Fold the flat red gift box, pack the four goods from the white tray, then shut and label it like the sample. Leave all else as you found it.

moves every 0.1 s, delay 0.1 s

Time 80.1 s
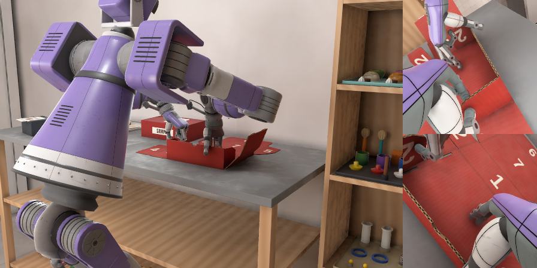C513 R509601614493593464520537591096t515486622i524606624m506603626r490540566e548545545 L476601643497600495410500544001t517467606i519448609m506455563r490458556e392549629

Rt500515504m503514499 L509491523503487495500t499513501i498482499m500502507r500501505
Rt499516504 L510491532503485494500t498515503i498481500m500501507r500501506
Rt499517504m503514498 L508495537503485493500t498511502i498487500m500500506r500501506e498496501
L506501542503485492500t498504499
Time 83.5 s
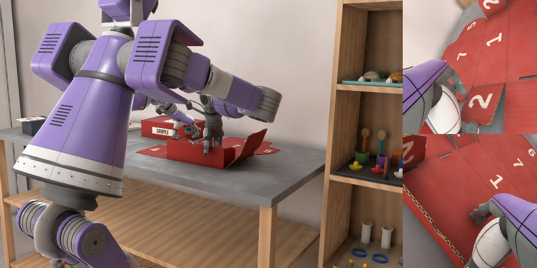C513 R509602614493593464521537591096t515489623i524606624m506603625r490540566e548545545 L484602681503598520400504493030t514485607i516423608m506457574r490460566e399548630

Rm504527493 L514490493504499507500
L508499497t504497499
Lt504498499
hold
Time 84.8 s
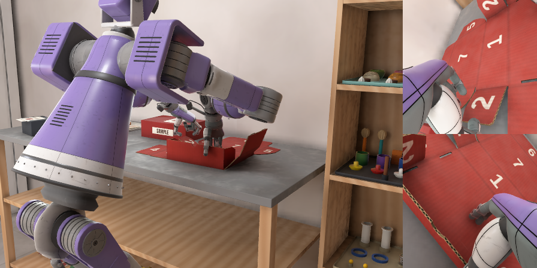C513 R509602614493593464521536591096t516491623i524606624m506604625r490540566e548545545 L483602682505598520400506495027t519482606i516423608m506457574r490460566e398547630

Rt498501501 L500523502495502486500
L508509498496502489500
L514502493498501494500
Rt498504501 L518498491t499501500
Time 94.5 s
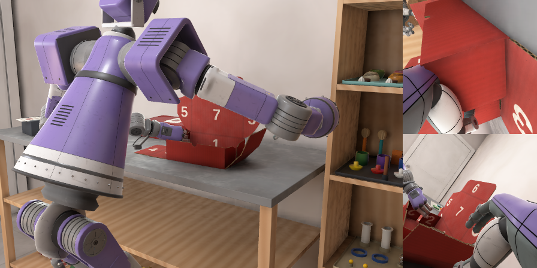C513 R562573599457574551452433557059t515510625i524583626m507583625r490540566e559547502 L483598652540537584410500543000t518462607i519449609m507455562r489457556e371569604

R504533504
R498528507499497499500
R481514514500494500500
R466502520501492501500e497504513
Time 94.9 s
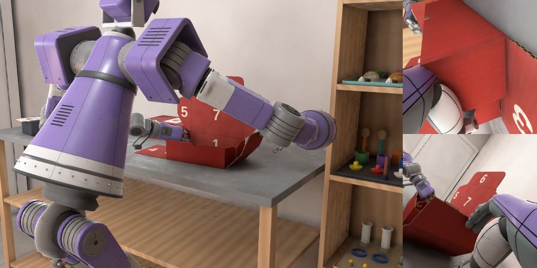C513 R561586602454574549450433554059t515510625i524583626m507583625r490540566e556552509 L483598652540537584410500543000t518462607i519449609m507455562r489457556e371569604

R460499522501492502500e497504513
R460497522501490501500e496505518
R459496523501487501500e495504526
R463496521500486500500
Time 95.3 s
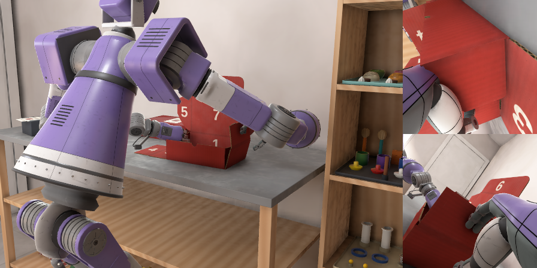C513 R543585610446572543443431545059t515510625i523583626m507583625r490540566e554554516 L483598652540537584410500543000t518462607i519449609m507455562r489457556e371569604

R471500516499489499500
R479505512498494497500
R483509510496497494500i501501500
R486509509494499490500
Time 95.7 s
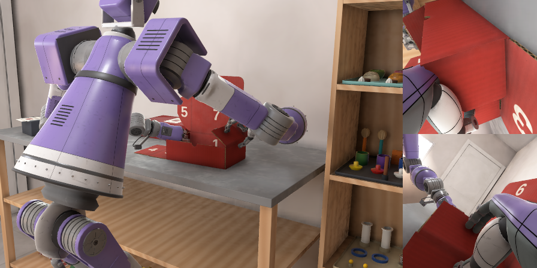C513 R531585616443575534436434538058t515510625i523583626m506583625r490540566e552555526 L483598652540537584410500543000t518462607i519449609m507455562r489457556e371569604

R489509507492500487500
R493506505492500488500
R496503503496500493500
Rt500502500i499500500
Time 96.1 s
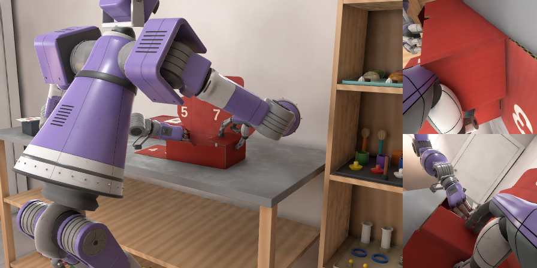C513 R527588618456586525425450544060t515508624i524583626m506583625r490540566e553552527 L483598652540537584410500543000t518462607i519449609m507455562r489457556e371569604

Rt500503500
Rm500502501
R498504502498500498500t500501500i500496500m500496500
R496506503494500492500i500490500m500490500
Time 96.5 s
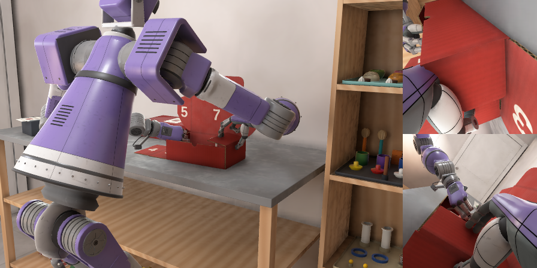C513 R527588618458587525425451544060t515508624i523583626m506583625r490540566e553552527 L483598652540537584410500543000t518462607i519449609m507455562r489457556e371569604

R494507504491500487500i500488500m500488500e505486506
R496507503490500485500i500493500m500491500e506483508
R498508502490500485500t501510500i500501499m500500499
R498507501490500485500r500500499
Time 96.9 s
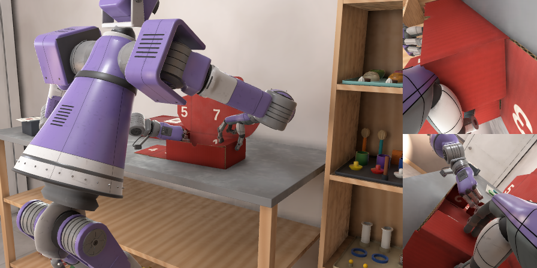C513 R526591619476596514417473548052t515507624i523573626m507575626r490540566e555547530 L483598652540537584410500543000t518462607i519449609m507455562r489457556e371569604

R498506501490500484500t500512500i500499500m500499499r500500498
R498505501490500485500t500508500m500497500
R499504501490500485500i500497500m500496500
R500504501490500485500t501507499i500497499m500495499r500500499
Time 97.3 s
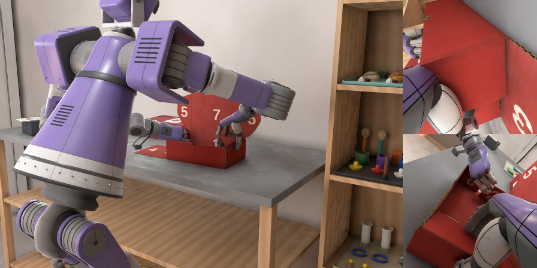C513 R527594618500600499414500551046t514513624i523573625m506575625r490540564e555541536 L483598652540537584410500543000t518462607i519449609m507455562r489457556e371569604

R500505501490500485500t501507499i500497499
R499505501491500484500m500495500e495485519
R499504501492500487500t501505500i500498500e494488517
R499502501495500493500t501506500i500497501m500495500
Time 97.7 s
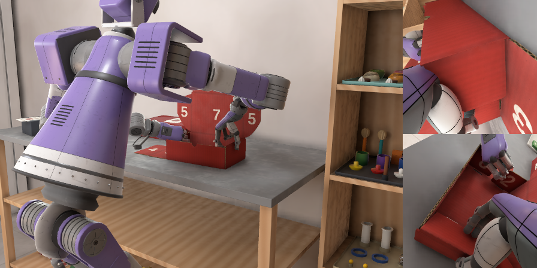C513 R527595618523596486417527549039t515517624i523570624m507572625r490540563e553535543 L483598652540537584410500543000t518462607i519449609m507455562r489457556e371569604

Rt501508499i500497500m500495499
Rt501510499i500496500m499494499r500500499
Rt501512498i500495499m499493498
Rt501513498
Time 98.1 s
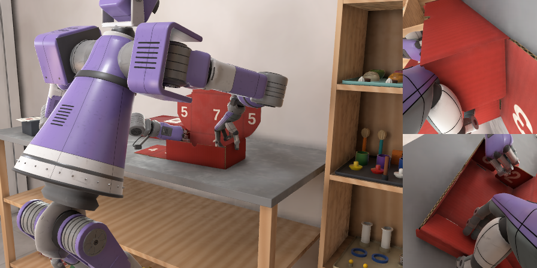C513 R528596617527595484418531548034t515519624i523566625m506569624r490541563e552534546 L483598652540537584410500543000t518462607i519449609m507455562r489457556e371569604

Rt501514498i499496499m500494499r500501499
Rt501516497i499496499m500495499r500501498
Rt502517497i499496499m500495499
Rt502518496i500496499m500494498r500500498
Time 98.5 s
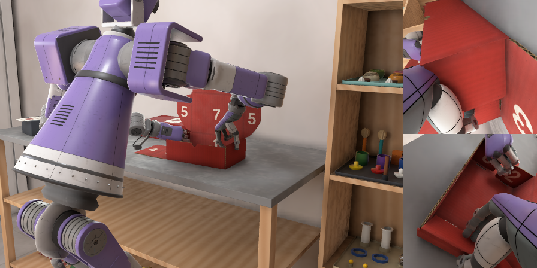C513 R528596617527595484418532548027t514521624i523562624m506565624r490541561e552534546 L483598652540537584410500543000t518462607i519449609m507455562r489457556e371569604

R498501502t502520496i500496500r500501498
R499506502t502515497i500499500m500498500r500501497
R500511501t501510498i500502501m500502501
R500515500t501507499i500504501m500504502r500501498
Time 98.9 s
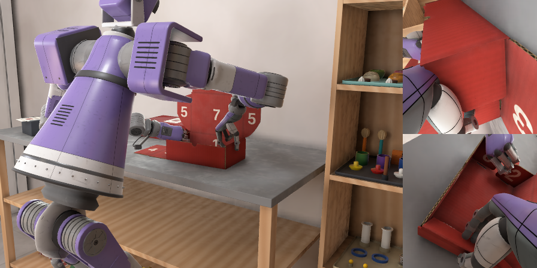C513 R529597617527595484418532548022t515523624i523559623m506561623r490542558e552534545 L483598652540537584410500543000t518462607i519449609m507455562r489457556e371569604

R500518500t501505499m500504502
R501518500t501503500i501503501r500500501
R501515499t500503500m500501501r500499502
R501511499t500503500r500498503
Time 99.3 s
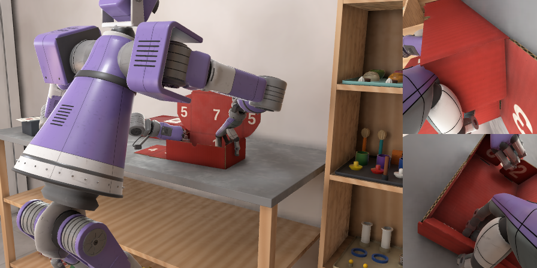C513 R529602617526595484418531548029t515522624i523564625m506567625r490543557e552537545 L483598652540537584410500543000t518462607i519449609m507455562r489457556e371569604

Rt500503500r500499503
Rt501502500i500501500r500499503
Rr500499503
Rt501505500i499498500m500498500
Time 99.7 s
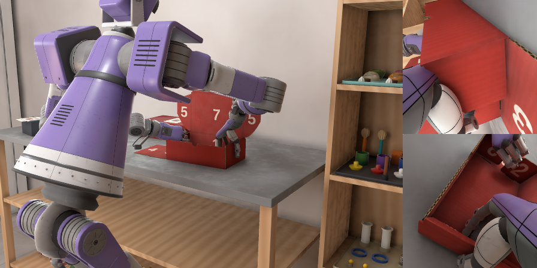C513 R529603617526595484418530548030t515521624i524565625m506567625r490541561e551538545 L483598652540537584410500543000t518462607i519449609m507455562r489457556e371569604

R501504500500500500500t501517497i498490498m500491497r500500501
R502504499t503532490i498482494m499484493r500501499
R502503499501500501500t503533489i498482493m499484493r500501497
R502501500501500502500t503531489i498481493m499482492
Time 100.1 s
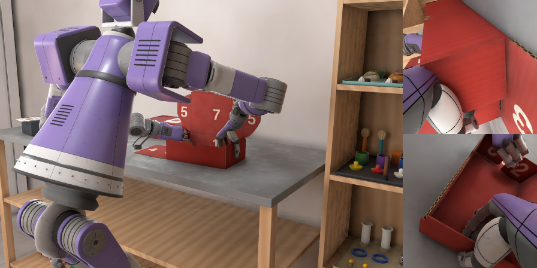C513 R529604617525596485418529548022t515527623i523563625m506565625r490541562e552538544 L483598652540537584410500543000t518462607i519449609m507455562r489457556e371569604

R501500500501500502500t504530489i497481493m500482492r500500497
R502499500501500501500t504531488i497480492m500480490r500501498
R502499499501500502500t504533487i497479492m499479490r500501498
R502499499501500502500t504534486i497478491m498479489
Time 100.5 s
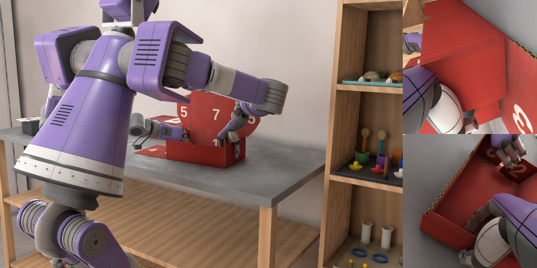C513 R530603617523596486417527549017t515529623i523560624m507562625r490542558e552539543 L483598652540537584410500543000t518462607i519449609m507455562r489457556e371569604

R503499499501500502500t504535485i496478491m498479489r500500499
R503499500502500502500t505536484i495479490m502478488
Rt505537483i496479490m504479487r500499499
Rt505539481m504482490
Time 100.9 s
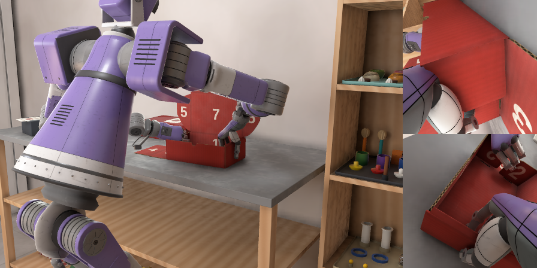C513 R530603616521597488416524548009t515531623i525554623m502556624r490544558e553539542 L483598652540537584410500543000t518462607i519449609m507455562r489457556e371569604

R503500500t504540480i494482491m501485491
Rt505541479m499487493
hold
hold
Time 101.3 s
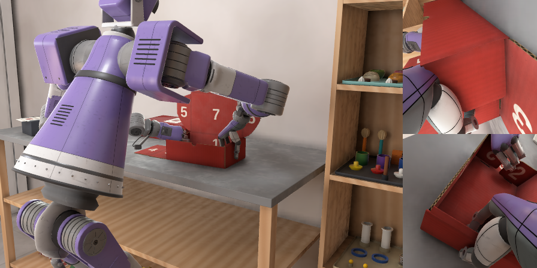C513 R530603616521597488416524548007t515531624i522552623m503554623r490544558e553539542 L483598652540537584410500543000t518462607i519449609m507455562r489457556e371569604

Rt505540479m503486492r500499498
Rt502526490i498490495m504490495r500500499
R502500501t500504499i500498499m500499499r500499500
Rt499499500i500501500m496501500r500499500
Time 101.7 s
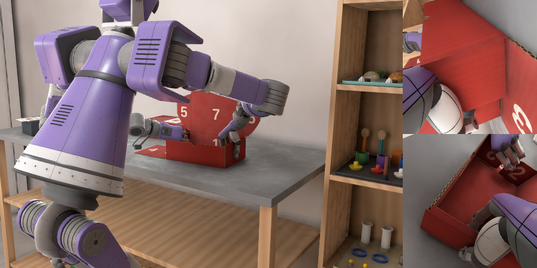C513 R530603616521597488416524548007t516531623i522552623m506553622r490545558e553539542 L483598652540537584410500543000t518462607i519449609m507455562r489457556e371569604

Rt499499500i500501500m496502500
Rt499499499i500501499m498502500
Rt500499499i500501499m499502500
Rt500498500i500504500m500504501r500499501
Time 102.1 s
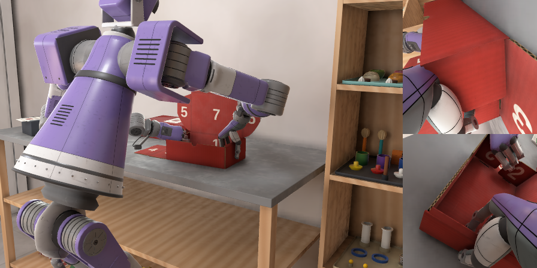C513 R530603616520597488416523549013t515528624i523556623m501557623r490544558e553539542 L483598652540537584410500543000t518462607i519449609m507455562r489457556e371569604

Rt500498500i500504500m500504500
R502498500m500503500r500499501
R502492500501500502500t500500501m500502500
R502486500502500503500t500501500r500500501
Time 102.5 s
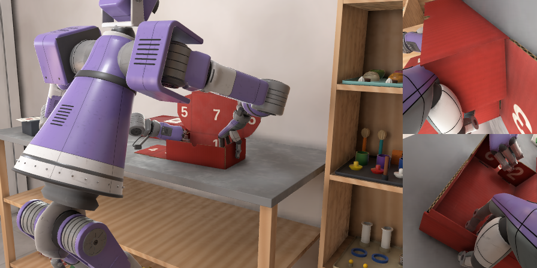C513 R530602616520597488416523549021t515526623i523561623m501562623r490543559e553539541 L483598652540537584410500543000t518462607i519449609m507455562r489457556e371569604

R503484499502501504500t500501500i499499500m500499500
R502485499504501507500i499498500r500501500
R503491499507500511500m500497500r500500499
R504497499509500515500i500497500m500497499
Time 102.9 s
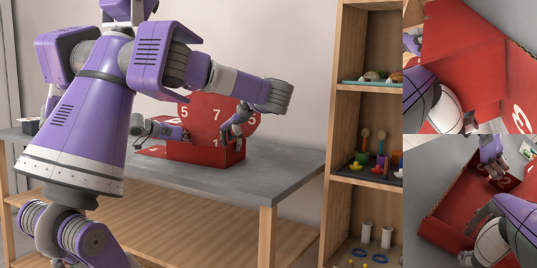C513 R530596616511599494414513550020t515527624i523561624m500563624r490544560e555538538 L483598652540537584410500543000t518462607i519449609m507455562r489457556e371569604

R504501499509500516500m501496499e502511484
R504502499508500513500i500496499
hold
R502502500501500502500m501496499
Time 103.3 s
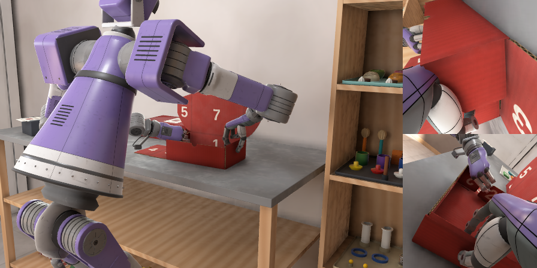C513 R531595616490599505414489550019t515527624i523561624m501562624r490543559e556542532 L483598652540537584410500543000t518462607i519449609m507455562r489457556e371569604

Ri499496499m500496498
hold
R501501500i500496499
Ri500496498m501497498
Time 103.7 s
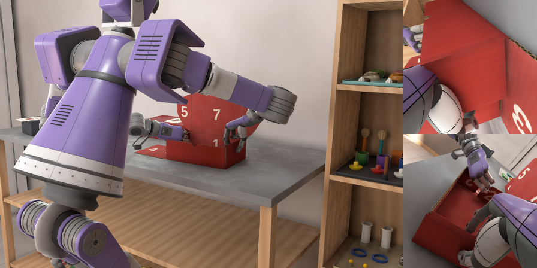C513 R531596616489599506414488550018t515527624i523560624m500560623r490543559e556543532 L483598652540537584410500543000t518462607i519449609m507455562r489457556e371569604

hold
Rt500504501i501503501m506504502r500497507 L498509502t503478483i505522480
R501503499500501500500i501505502m506505503 L496509503t503479484i505521481
R501503498t500504501m505505502 L495509503t503480485i505521482
R500503499t500506500
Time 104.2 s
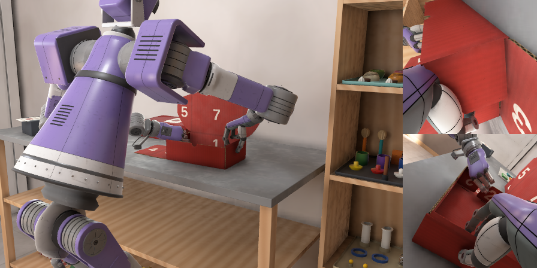C513 R531596616490599506415488550019t515529624i524562625m505564625r490541564e556543531 L482598653540537584410500543000t518462607i519449609m507455562r489457556e371569604

Rt500506500 Lt503481486i505520483
R500503501t500504500
Rt501513496i499492498m500493498r500500499
R499503501t503525489i498485495m499486495r500500497
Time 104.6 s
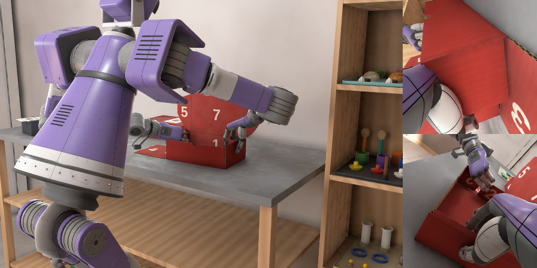C513 R531596615490599506415488551018t515533625i524565626m506566625r490540566e556543531 L482598653539537584409500543000t518462607i519449609m507455562r489457556e371569604

R499506501t504535482i497481493m499482492 Li505519484
R499510501m499486493r500500497
R499514501t504533483m499488494r500501497
R498517500
